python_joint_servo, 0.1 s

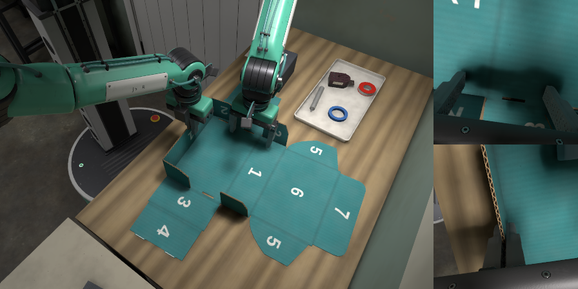R joints 66 11 -106 89 64 -69 -21, 474 39 833, 1 2 -100, 95 31 2, 3. L joints 72 28 -114 81 77 -54 -11, 581 157 804, 1 -4 -100, -95 -31 0, 100. Torso joints 786. Base. Camera 923 -278 1502, -44 40 -81, 68 74 -1
right.servo_j([1.144, 0.193, -1.858, 1.561, 1.112, -1.208, -0.371])
right.gripper.move(0.003)
left.servo_j([1.253, 0.486, -1.993, 1.416, 1.347, -0.941, -0.199])
left.gripper.move(0.100)
torso.move(0.786)
base.move(0.000, 0.000, 0.000)

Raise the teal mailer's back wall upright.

right.servo_j([1.136, 0.189, -1.862, 1.548, 1.117, -1.205, -0.378])
right.gripper.move(0.000)
left.servo_j([1.241, 0.489, -1.942, 1.308, 1.423, -0.924, -0.346])
